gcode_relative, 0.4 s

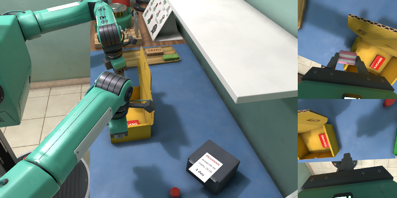R 461 -292 136, 1 17 -99, -2 -99 -17, 0. L 500 29 110, 13 5 -99, 26 -97 -1, 55. Base. Camera 447 -800 706, 16 74 -65, 98 -20 1

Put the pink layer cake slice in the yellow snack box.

T1 G91 G1 X-0.1 Y-0.3 Z-0.1
T2 G91 G1 X4.8 Y-92.4 Z-0.4 A0.0 B0.0 C-8.3 S53.0
